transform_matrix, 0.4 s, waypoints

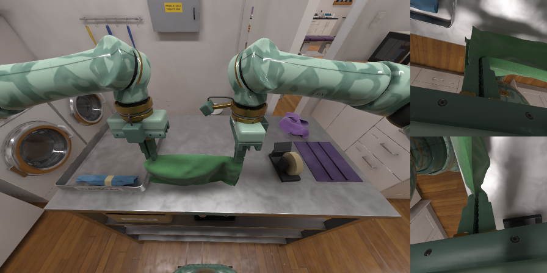R 378 -88 185, -14 -1 -99, 99 0 -14, 3. L 382 141 188, -14 0 -99, 0 -100 0, 3. Base. Head 0 45. Camera 162 0 478, 71 0 -71, 0 -100 0
right matrix: 0.001 0.990 -0.141 0.378 1.000 -0.003 -0.009 -0.088 -0.010 -0.141 -0.990 0.185; gripper: 0.003
left matrix: 0.990 -0.003 -0.140 0.382 -0.003 -1.000 -0.001 0.141 -0.140 0.002 -0.990 0.188; gripper: 0.003
base: 0.000 0.000 0.000
head: 0.000 0.786

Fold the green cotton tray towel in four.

right matrix: 0.001 0.975 -0.224 0.302 1.000 -0.003 -0.009 -0.088 -0.009 -0.224 -0.975 0.174; gripper: 0.000
left matrix: 0.974 -0.004 -0.227 0.307 -0.003 -1.000 0.005 0.142 -0.227 -0.004 -0.974 0.177; gripper: 0.005
head: -0.001 0.786
